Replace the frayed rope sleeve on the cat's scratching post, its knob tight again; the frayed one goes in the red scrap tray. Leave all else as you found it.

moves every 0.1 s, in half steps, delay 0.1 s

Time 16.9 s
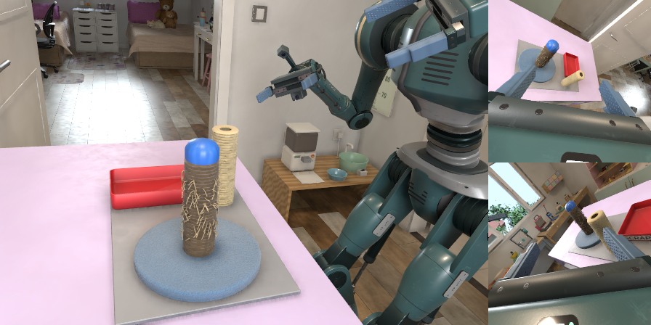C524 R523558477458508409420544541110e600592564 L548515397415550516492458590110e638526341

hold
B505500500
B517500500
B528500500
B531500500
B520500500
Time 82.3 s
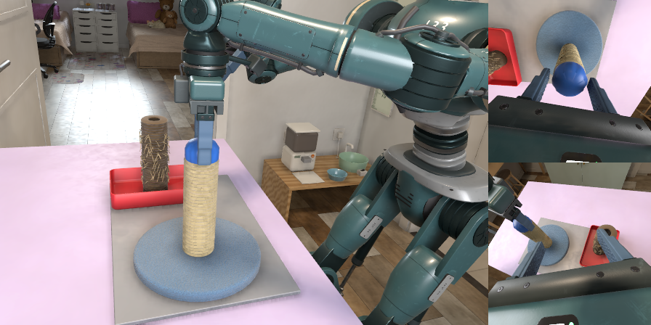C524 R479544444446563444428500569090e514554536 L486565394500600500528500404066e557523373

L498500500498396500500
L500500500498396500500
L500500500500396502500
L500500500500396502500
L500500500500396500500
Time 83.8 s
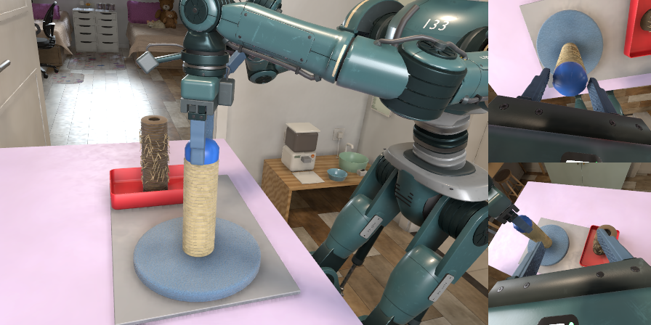C524 R479544444446563444428500569090e514553536 L486565394500600500497500600066e556525374

L500500500498396500500
L500500500500396500500
L500500500500396500500
L500500498500396500500
L500500500498402500500
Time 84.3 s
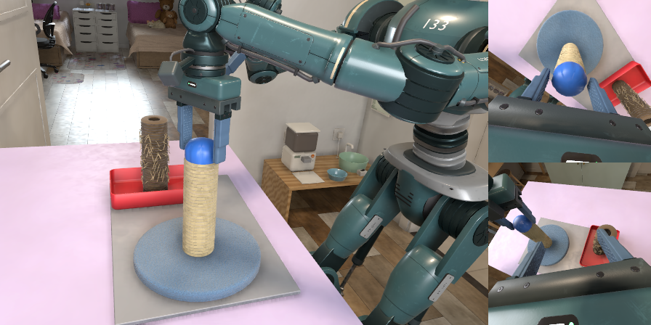C524 R479544444446563444428500569090e514554536 L486565394500600500416500555066e556526374

L500500500498440500500
L500500500500478500500
hold
L500500500500500500476
hold
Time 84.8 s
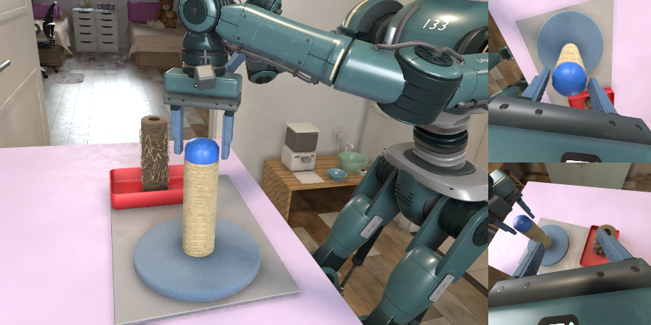C524 R479544444446563444428500569090e514554536 L486565394500600500401500511066e556527375

L500502500
hold
L500500500500508500500
L500500500500542500500
L500500500500580500500
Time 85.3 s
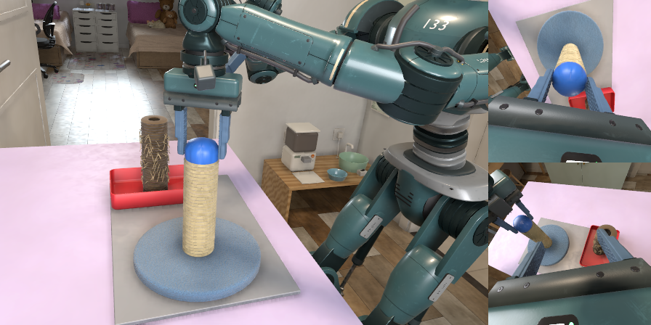C524 R479544444446563444428500569090e514554536 L486565394501600500401501513055e556527375

L500500500502598500500
L500500500502602500500
L500498500502604500500
L500498500502604500500
L500498500502602500500
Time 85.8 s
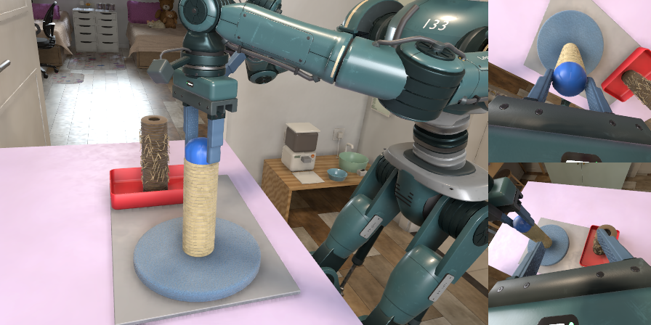C524 R479544444446563444428500569090e514554536 L486565394500600500436501577055e556525374

L500498500502604500500
L500498500502604500500
L500498500502604500500
L500498500502604498500
L500498500502604498500
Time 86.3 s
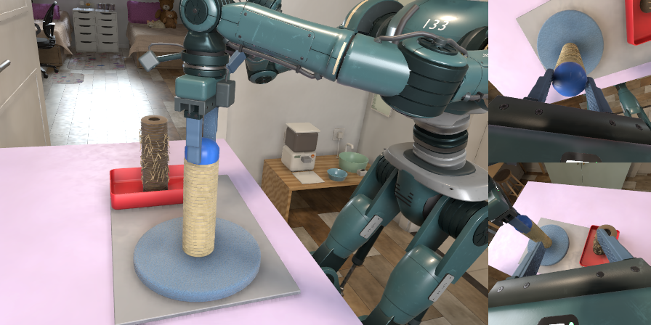C524 R479544444446563444428500569090e514554536 L486565394500600499535501594055e557524374

L500498500502602498500
L500498500502602498500
L500498500500602498500
L500498498500604498500
L500498498500604498500
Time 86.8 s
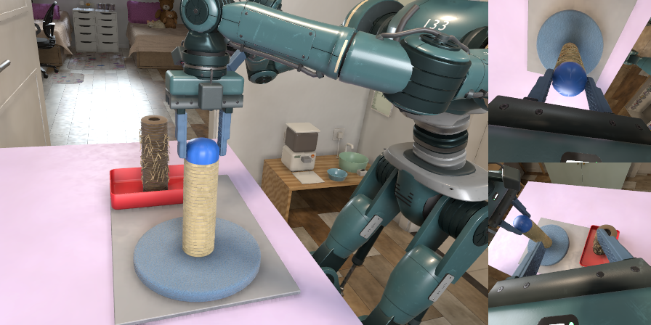C524 R479544444446563444428500569090e514554536 L486565394499600499593501536055e557523373

L500498498500604498500
L500498500500602498500
L500498500500600498500
L500498498498590498500
L500498498498574498500
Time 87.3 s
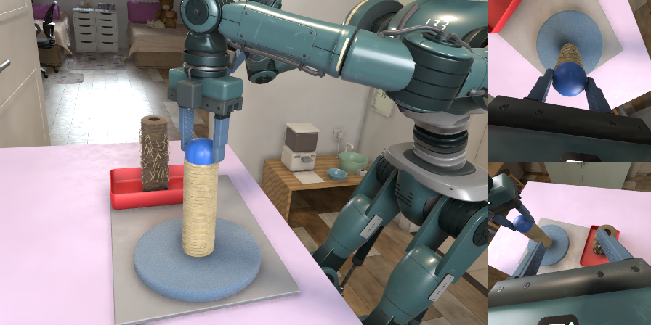C524 R479544444446563444428500569090e514554536 L486565394499600500578501437055e557522373

L500498498498556498500
L500498500498542500500
L500498500498530500500
L500498500498524500500
L500498500498520500500
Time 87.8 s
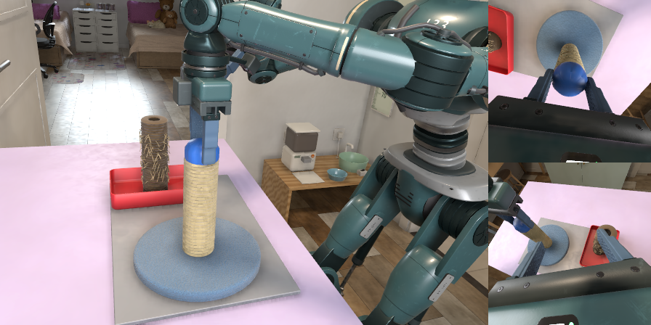C524 R479544444446563444428500569090e514554536 L486565394500600500539500408055e557522373

L500498500498518500500
L500498500500514500500
L500500500500496500500
hold
hold
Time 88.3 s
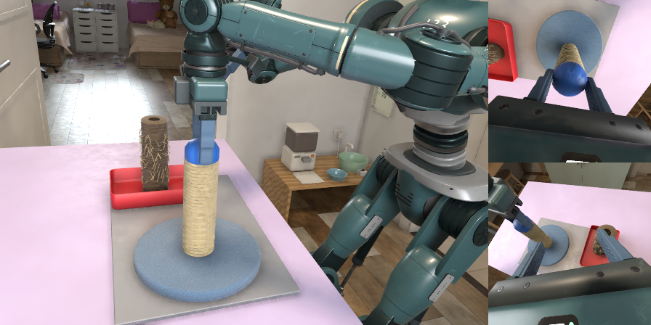C524 R479544444446563444428500569090e514554536 L486565394500600500529500404055e557522373

hold
hold
L500500500500496500519
hold
hold
hold
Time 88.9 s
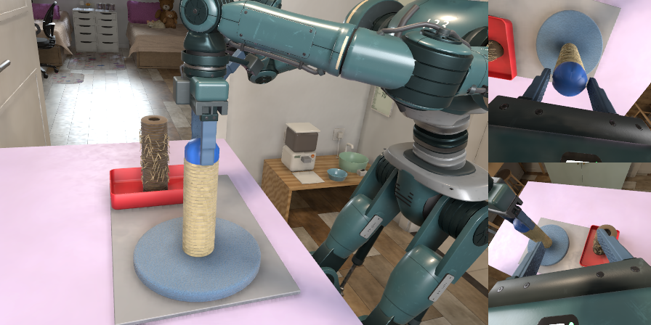C524 R479544444446563444428500569090e514554536 L486565394500600500531500405064e557522373

L500494500
L500478500
L500458498500500500506
L502434490
L503430480499500506506
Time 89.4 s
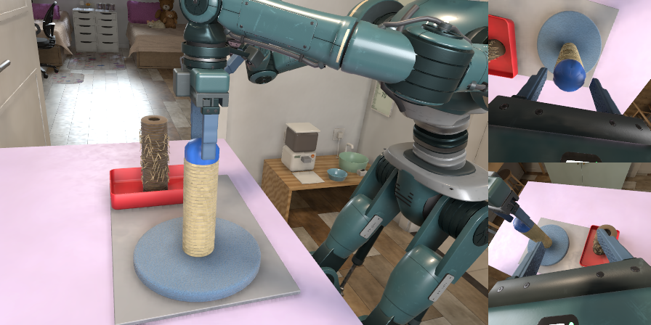C524 R479544444446563444428500569090e514554536 L486560394500600500532500405076e557519373

L503450468499500520500
L506474454497500532500
L507488444496500536500
L507492442496500536505
L508494440496500536500
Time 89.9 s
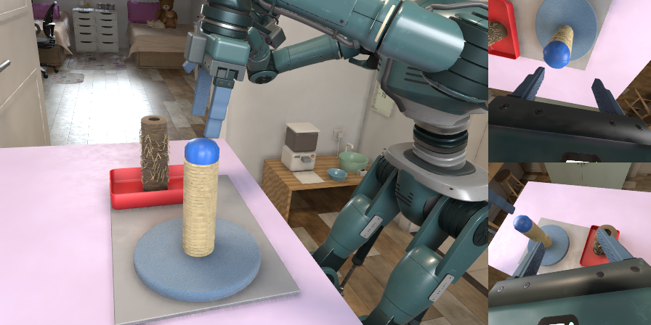C524 R479544444446563444428500569090e514554536 L488549384480598498532504405082e566516362

L508492440496500534500
L508492439496500534500
L508492440496500536505
L510492439496500536500
L510490441496500534500
